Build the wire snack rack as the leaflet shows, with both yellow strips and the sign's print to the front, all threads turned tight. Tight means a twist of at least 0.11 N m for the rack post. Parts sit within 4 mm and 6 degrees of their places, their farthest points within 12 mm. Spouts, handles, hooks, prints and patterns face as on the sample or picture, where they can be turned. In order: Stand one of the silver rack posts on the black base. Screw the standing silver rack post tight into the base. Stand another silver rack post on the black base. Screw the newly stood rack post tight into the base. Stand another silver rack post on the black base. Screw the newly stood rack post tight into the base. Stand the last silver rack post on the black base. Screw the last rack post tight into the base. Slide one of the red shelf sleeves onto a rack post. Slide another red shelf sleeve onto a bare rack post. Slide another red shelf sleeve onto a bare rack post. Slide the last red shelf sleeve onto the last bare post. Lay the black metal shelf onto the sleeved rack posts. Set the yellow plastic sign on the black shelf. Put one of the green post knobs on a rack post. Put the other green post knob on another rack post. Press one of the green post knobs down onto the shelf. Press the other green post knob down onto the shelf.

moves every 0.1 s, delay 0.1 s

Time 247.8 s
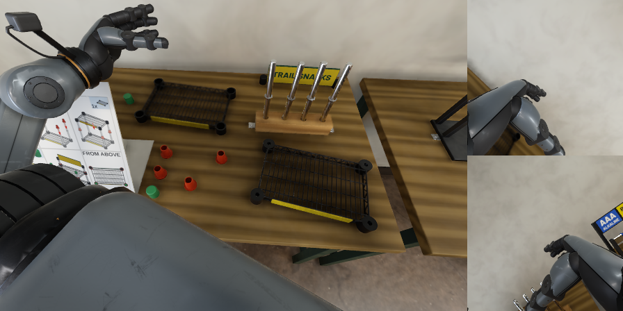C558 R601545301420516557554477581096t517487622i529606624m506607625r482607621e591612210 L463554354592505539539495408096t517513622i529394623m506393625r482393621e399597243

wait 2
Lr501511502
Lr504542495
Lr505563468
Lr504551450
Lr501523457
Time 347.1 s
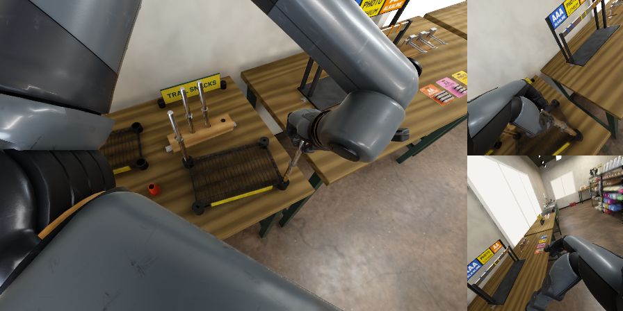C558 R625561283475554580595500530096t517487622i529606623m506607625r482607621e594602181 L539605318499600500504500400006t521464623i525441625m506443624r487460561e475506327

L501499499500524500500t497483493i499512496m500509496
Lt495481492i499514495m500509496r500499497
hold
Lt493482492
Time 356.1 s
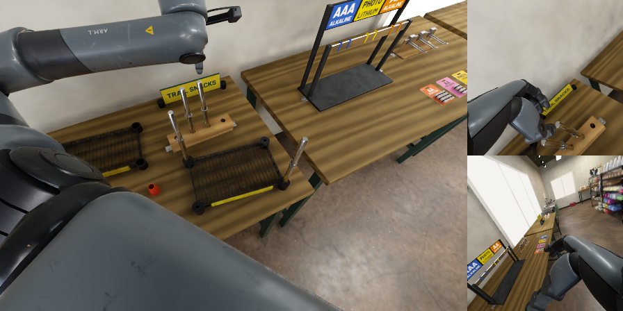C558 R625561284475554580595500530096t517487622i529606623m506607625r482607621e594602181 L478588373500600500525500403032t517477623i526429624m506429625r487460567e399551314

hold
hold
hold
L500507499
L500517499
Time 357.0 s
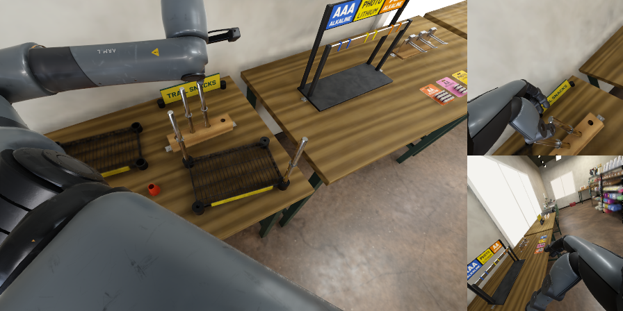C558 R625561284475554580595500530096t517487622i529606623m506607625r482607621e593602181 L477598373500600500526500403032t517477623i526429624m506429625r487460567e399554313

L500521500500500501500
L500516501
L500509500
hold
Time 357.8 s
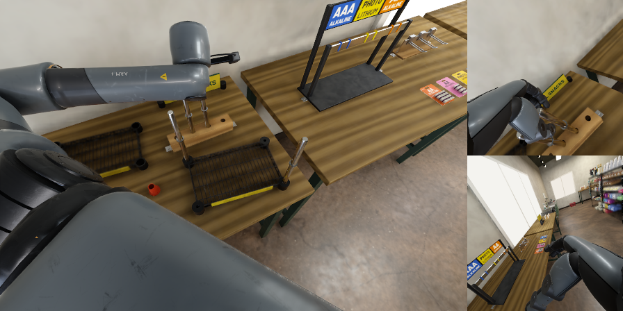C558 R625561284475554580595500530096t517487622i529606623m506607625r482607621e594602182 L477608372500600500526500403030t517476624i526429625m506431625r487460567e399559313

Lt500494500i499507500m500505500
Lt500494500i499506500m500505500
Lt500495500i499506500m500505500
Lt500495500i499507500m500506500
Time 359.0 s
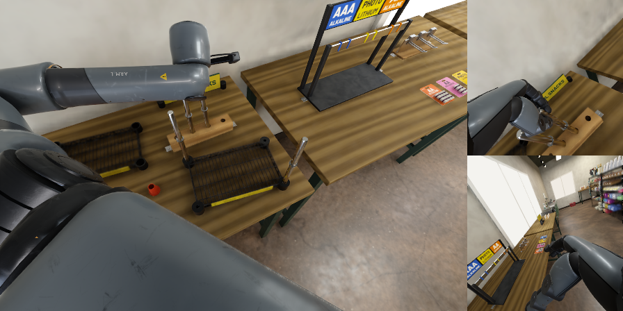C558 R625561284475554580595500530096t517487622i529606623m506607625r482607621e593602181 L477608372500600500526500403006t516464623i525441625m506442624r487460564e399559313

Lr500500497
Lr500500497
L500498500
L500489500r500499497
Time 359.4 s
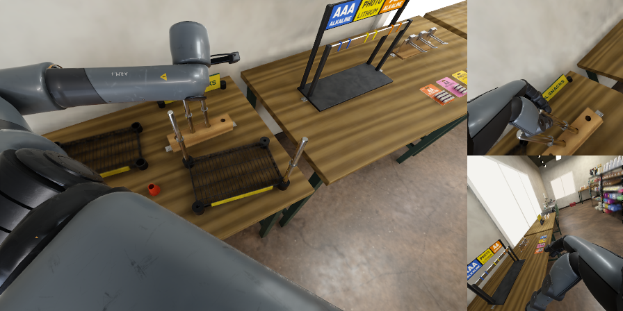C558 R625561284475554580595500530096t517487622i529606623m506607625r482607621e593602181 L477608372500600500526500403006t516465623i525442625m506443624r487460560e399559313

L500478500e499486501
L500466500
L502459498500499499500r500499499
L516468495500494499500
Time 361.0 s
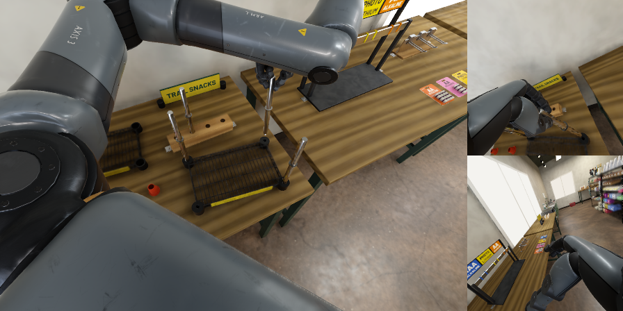C558 R625560284475554580595500530096t517487622i529606623m506607625r482607621e593601181 L528594359499600500568501427006t516464623i525442625m506443624r487458557e454539341

L502499499500499499500e505490499
hold
hold
hold
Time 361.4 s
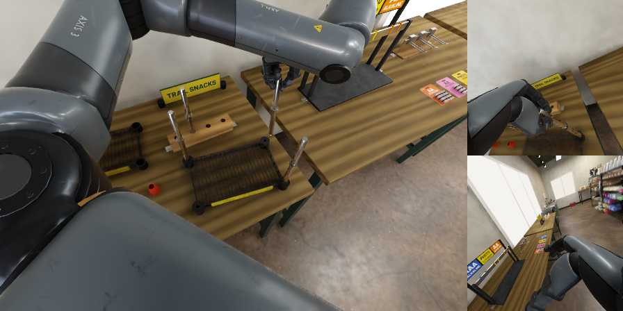C558 R625560284475554580595500530096t517487622i529606623m506607625r482607621e594602181 L530594359500600500570500429006t516464623i525442625m506443624r487458557e457536340

hold
L497504499
L494509499500500501500e497498500
L494511499500500502500e500494499
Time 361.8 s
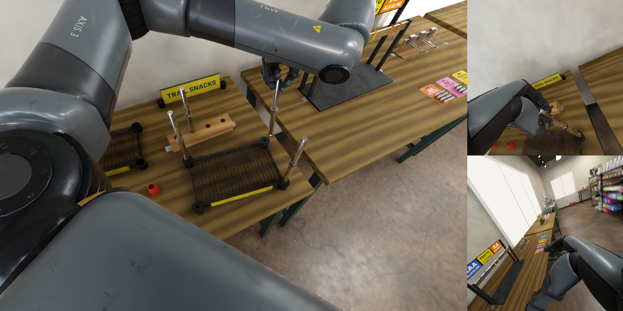C558 R625561284475554580595500530096t517487622i529606623m506607625r482607621e593602181 L529596358500600500570500429006t516464623i525442625m506443624r487458557e456536340

L497510500e501494499
L499506500e501495499
L500502500e501493499
hold
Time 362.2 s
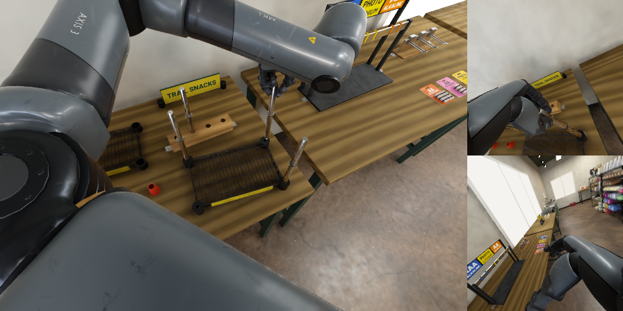C558 R625561284475554580595500530096t517487622i529606623m506607625r482607621e593602181 L528599358498600500570501428006t516464623i525442625m506443624r487458557e457534340

hold
hold
hold
L499501500
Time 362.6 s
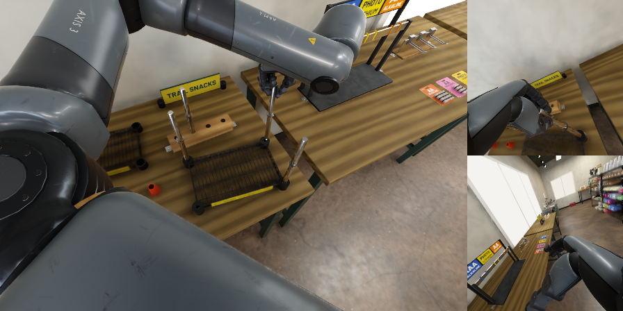C558 R625561284475554580595500530096t517487622i529606623m506607625r482607621e593602181 L528599358498600500570501429006t516464623i525442625m506443624r487458557e457533340

L497502499e499495499
L497502499e500491498
L498502500e501491498
L499503500e500494499
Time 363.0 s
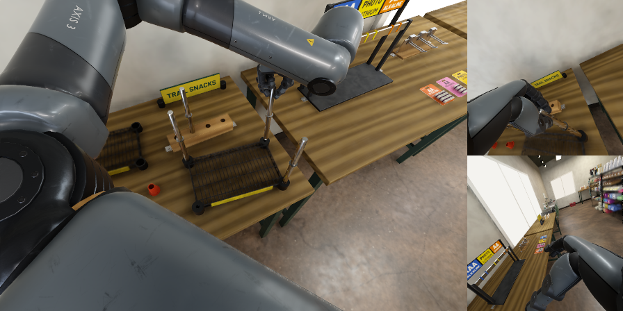C558 R625560284475554580595500530096t517487622i529606623m506607625r482607621e593602181 L527600358498600500570502429006t516464623i525442625m506443624r487458557e457531340

L499504500e501494499
L499505500e501495499
L499505500e501496499
L499504500e501497499
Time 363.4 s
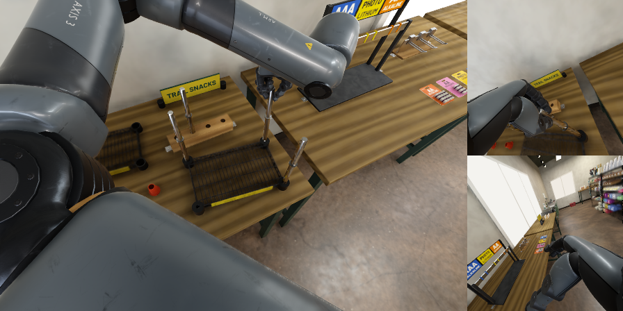C558 R625561284475554580595500530096t517487622i529606623m506607625r482607621e593602181 L527603358498600500570501429006t516464623i525442625m506443624r487458557e457529339

L500503500
L500502500
L500501500
Lt504476490i499515494r500499500
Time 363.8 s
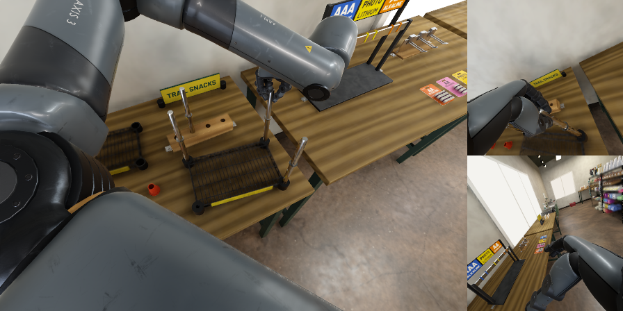C558 R625560284475554580595500530096t517487622i529606623m506607625r482607621e593602181 L527604358498600500570502429006t516464623i525442625m506443624r487458557e458528339

hold
hold
L501501499
L501502499
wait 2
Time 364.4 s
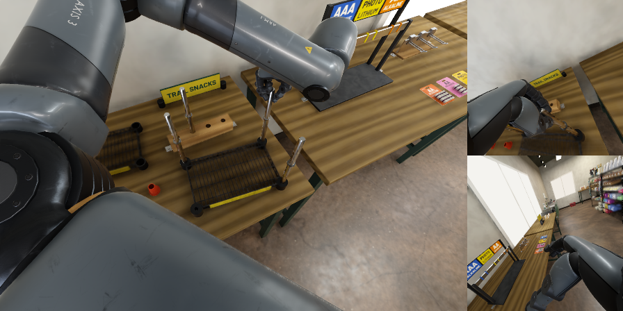C558 R625560284475554580595500530096t517487622i529606623m506607625r482607621e594602182 L527604358498600500570502429005t517464623i525441625m506445623r486457557e458528339

hold
L501503499500500499500
L502503499500500498500
L502503499499504498500
L502503500499523499500
L502503500500543500500e466495497
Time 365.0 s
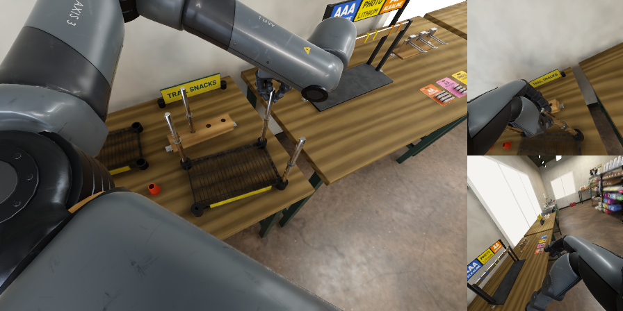C558 R625560284475554580595500530096t517487622i529606623m506607625r482607621e594602182 L527604359499600500569501427005t518464623i525440625m506444623r486457557e457528339

L501503500501554501500
L500503500500555501500
L500503500500555501500e450498486
L500503500500556501500
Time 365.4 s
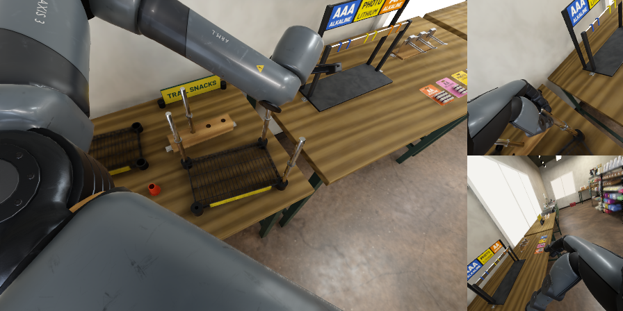C558 R625561284475554580595500530096t517487622i529606623m506607625r482607621e594602182 L527604359499600500495500400005t518464623i525441625m506445623r486457557e436527335

L500503500500556501500
L500503500500554501500e469498484
L500503500500547501500e483490488
L501503500500539501500
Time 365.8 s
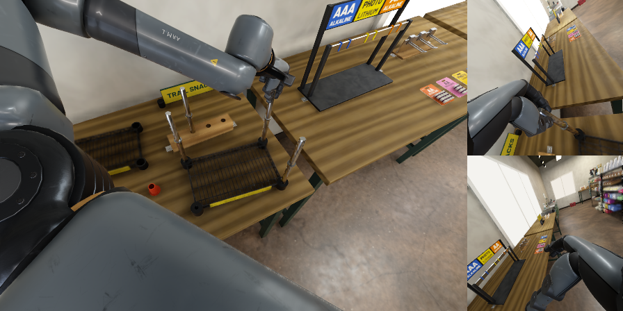C558 R625560284475554580595500530096t517487622i529606623m506607625r482607621e594602182 L527604359499600500431500428005t518464623i525441625m506445623r486457557e424526330

L501503500500535501500
L501503500499533500500t502476490m500509496
L500503500500531500500
L500503500500530501500e506509507
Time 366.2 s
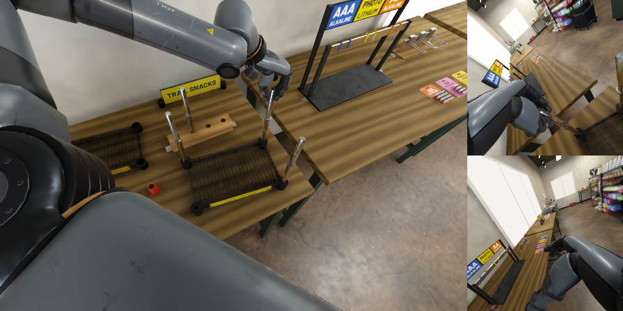C558 R625560284475554580595500530096t517487622i529606623m506607625r482607621e594602182 L527604359500600500402500479005t517465623i525441625m506445623r486457557e424521328

L500504500500531502500e505523511
L499504500500538502500e509534515
L499504500500545502500
L500504500499550502500
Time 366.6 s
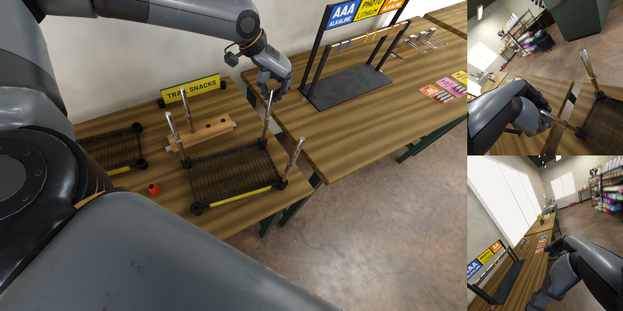C558 R625561284475554580595500530096t517487622i529606623m506607625r482607621e594602182 L527604359500600501402500522005t517465623i525441625m506445624r486457557e426529332

L500504499499554502500
R500500501 L499504499499555502500e546518516
L499504499500555502500e550513513
L499504498500556503500e551509508
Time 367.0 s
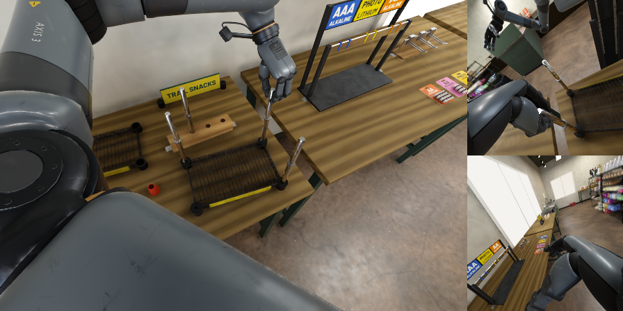C558 R625561284475554580595500530096t517487622i529606623m506607625r482607621e593602181 L527604359501600500454500589005t517465623i525441625m506445623r486457557e446539340

L499504498500555503500e550504504
L499504498500555502500t502475490i499514495e543501500
L499504498501555502500t502478492i499512496m500507497e537497498
L499503498501556502500t500491497i500505498m500503498e532488496
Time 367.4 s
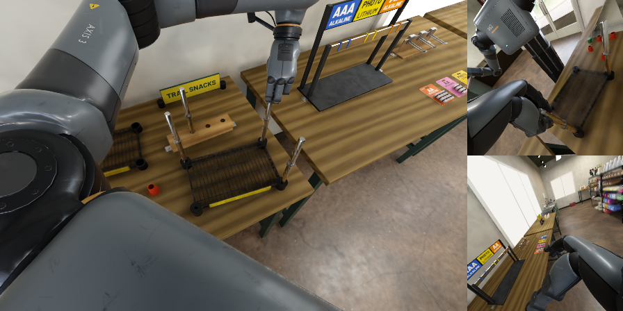C558 R625561284475554580595500530096t517487622i529606623m506607625r482607621e593602182 L527604359501600500533500595005t517465623i525442625m506446623r486457557e464539340

L500503498501554502500t500500499i500499500m500499500e524481494
R500500499 L500503498500538502500t500501500e516484495
L500502498500517501500t500501500i500498500m500497501
Lt500501500i500498500
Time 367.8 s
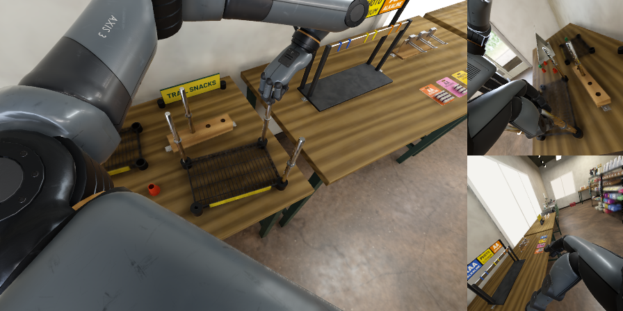C558 R625561284475554580595500530096t517487622i529606623m506607625r482607621e593602182 L527605359500600500581500559009t517468623i525440625m506445623r486457557e470534339

Lt500503500i500496500m500494501
Lt500504500i500496500m500493501r500501504
L500500500t500503500r500503506
L500500500500499500500t499500500i500499500m500497500r500502507
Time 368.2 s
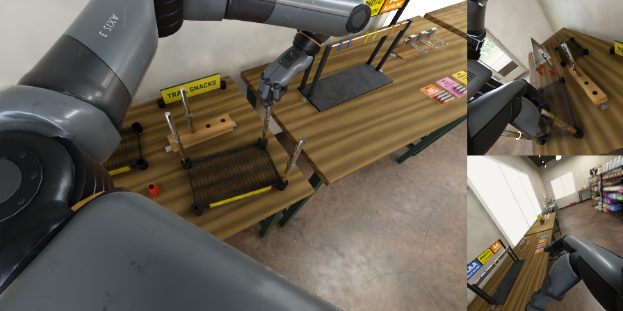C558 R625561283475554580595500530096t517487622i529606623m506607625r482607621e593602181 L527605358500600500583500555017t517471624i525436625m506439624r486457558e471534339

L499500501500482500500t500499500m500498500r500501505
L498501502500460499500t500499500r500500504e491502502
L497501502499448499500
L497500501499445499500e474498503
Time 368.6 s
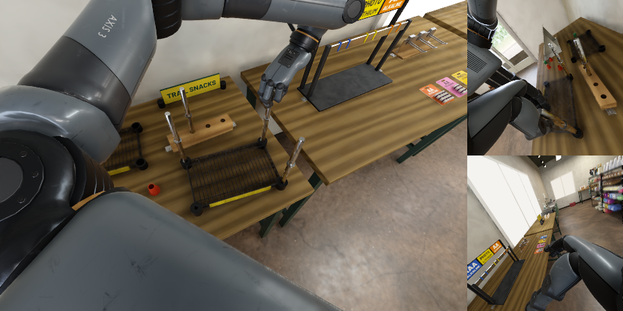C558 R625561283475554580595500530096t517487622i529606623m506607625r482607621e593602182 L527605359500600501556499583020t517471624i525435625m506436624r487460566e467534340

L498500500499446499500
L499499499500446498500e460492500
L499499499500445498500
L499499499499445498500e453486492
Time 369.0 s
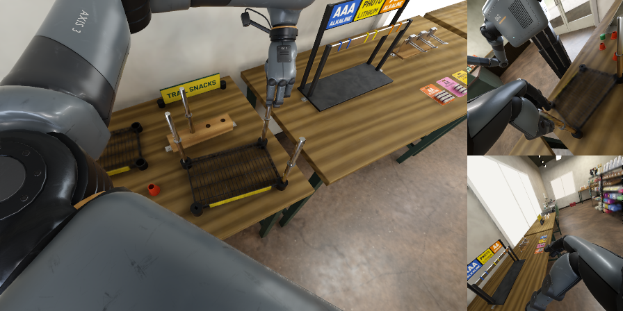C558 R625560283475554580595500530096t517487622i529606623m506607625r482607621e593602181 L527605359499600501479499598020t517471624i525435625m506435624r487460566e450531339

L500500499499445498500
L500499499500446498500e458482485
L500499498500449498500
L501499498500452498500e475474482
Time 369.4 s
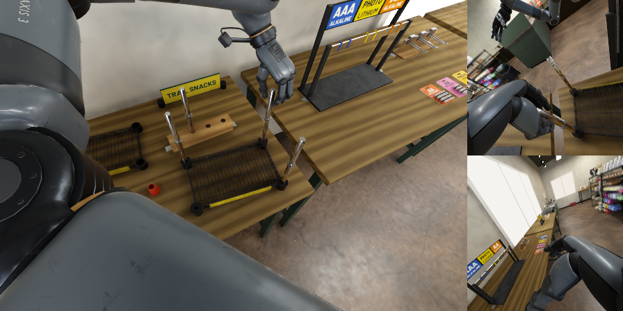C558 R625561283475554580595500530096t517487622i529606623m506607625r482607621e594602181 L527605359499600500420499560020t517471624i525435625m506435624r487460566e437526335

L502499498500460498500
L503498498500472498500
L502500498500482498500e501482491
L501500499500485499500
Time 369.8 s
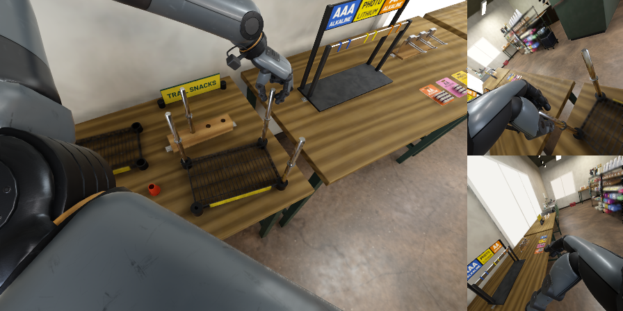C558 R625561283475554580595500530096t517487622i529606623m506607625r482607621e593602182 L527605358499600500400499502020t517471624i525435625m506435624r487460566e430514329

L501500499500486499500
L501500499500485499500
L501500499500485500500e512479493
L501499498500485500500
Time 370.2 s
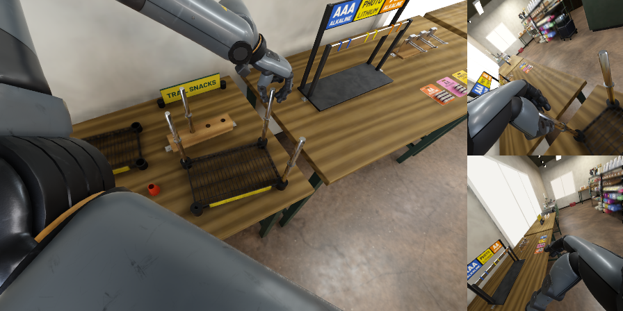C558 R625560283475554580595500530096t517487622i529606623m506607625r482607621e594602181 L527605358500600500402500480020t517471624i525435625m506435624r487460566e435505325

L500501498499480500500
L498501501499474499500e472535508
L498499504500472499500e476536508
L499499503501470499500e489526507
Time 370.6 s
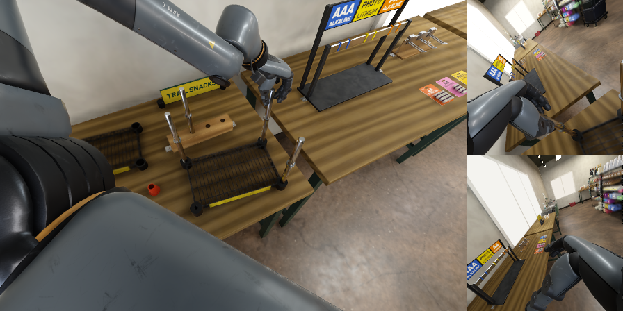C558 R625561283475554580595500530096t517487622i529606623m506607625r482607621e593602181 L527605358499600499414499450020t517471624i525435625m506435624r487460566e427516327

L501499500500460499500
L503499500500450498500
L503499500500446498500e538497514
L502500500499445499500
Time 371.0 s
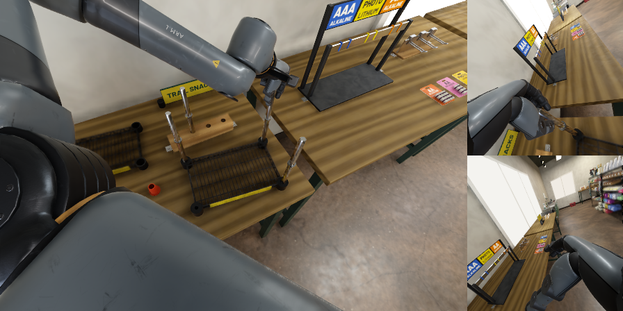C558 R625560283475554580595500530096t517487622i529606623m506607625r482607621e594602182 L527605358500600500460500408020t517471624i525435625m506435624r487460566e435519332

L501500500499446499500
L501501500499445500500t500496500i500504500m500503500e553498508
L501501500499445500500t500495500i499506500m500505500
L501500499499451500500t500495500i499506500m500505500e543504503
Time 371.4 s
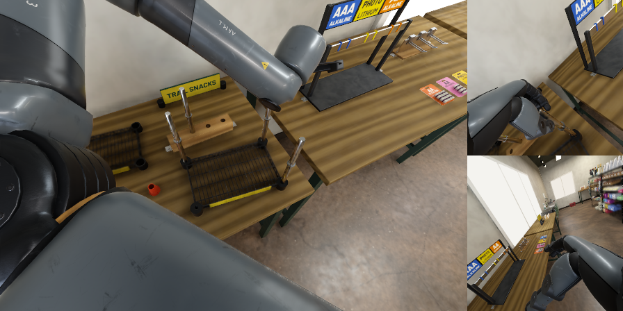C558 R625560283475554580595500530096t517487622i529606623m506607625r482607621e594602181 L527605359501600500530500405018t517470624i525436625m506436625r487460566e450518335

L500500498499470500500t500495500i499506500m500500499
Lt500496500i500502499m500500499
Lt500496500i500501499
Lt500496498i500506498m500503499
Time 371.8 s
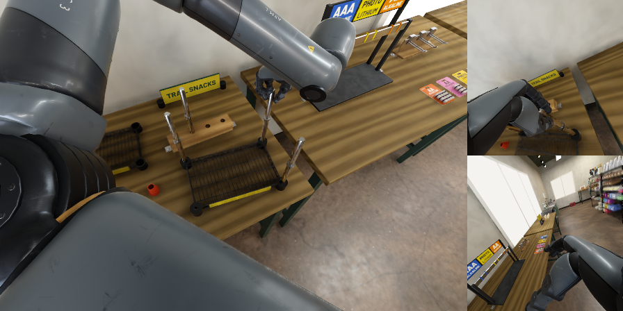C558 R625561283475554580595500530096t517487622i529606623m506607625r482607621e593602181 L527605359500600501570500429010t517465624i525441625m506437625r487460566e461519336

L500500498499505501500t501486495i499511497m500508497r500500498
L500500498499525501500t502478491i499516495m500512495r500500497
L500500497500545501500t503476490i499516494m500512495e467491496
L499500497501553501500r500500497
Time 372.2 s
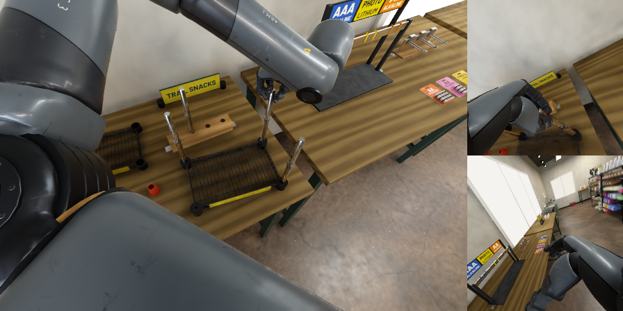C558 R625561283475554580595500530096t517487622i529606623m506607625r482607621e593602181 L527605359500600500558500419006t516463623i524443625m506438624r487460565e457519336

L498500497500555501500r500500497
L498500497500556501500e447503489
L497500497501556501500r500500497
L497500498501556502500
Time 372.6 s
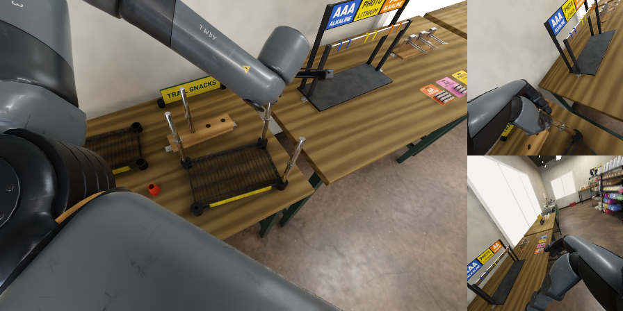C558 R625560283475554580595500530096t517487622i529606623m506607625r482607621e593602181 L527605358500600500483500401005t516462623i524443625m506438624r487460561e438518333

L497500498500553502500e469499486
L497500498500544501500r500499498
L498501498500536500500e496486492
L499500498499533500500
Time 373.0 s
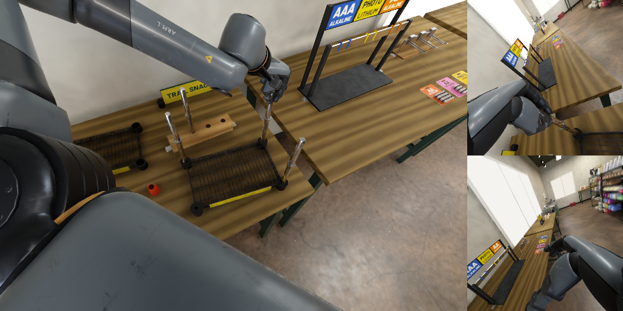C558 R625561283475554580595500530096t517487622i529606623m506607625r482607621e593602181 L526605357499600500416500445005t516462623i524444625m506438624r487459558e425517327

L499500499499529500500r500499499e512481496
L499500500500525500500e507494500
L499500501501523501500e500509505
L498500501501523501500e495520508
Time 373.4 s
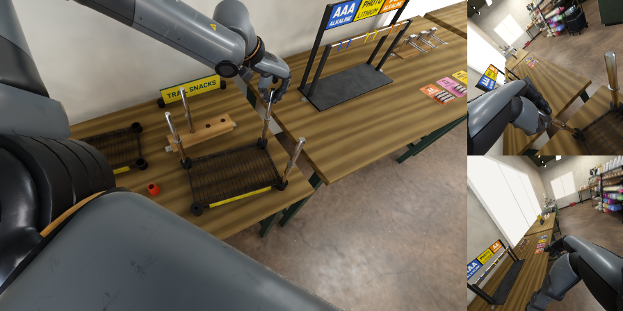C558 R625561283475554580595500530096t517487622i529606623m506607625r482607621e593602181 L526605358500600500402500479004t516462623i524444625m506438624r487458557e428512326

L498500501500523501500t504481492i499510496m500511495r500499499e495525509
L497501501500530501500t504485494i499508497m500509496e499532512
L497501501500539502500t504482493i499510496m500511495
L497501501500546502500t504480492i499512496m500512495
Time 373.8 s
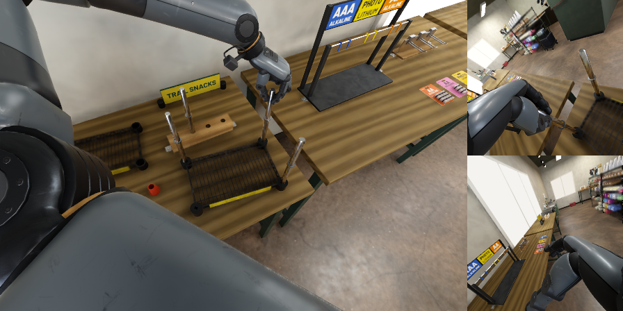C558 R625561283475554580595500530096t517487622i529606623m506607625r482607621e593602182 L526605358500600500403500524005t516462623i524444625m506438624r486457556e427526332

L498501501500552501500t504478490i499513495m500513494
L497501501500554501500
R499500500 L498501501501554502500t505477490i499513495m500514494e546516515
L499501501501555502500
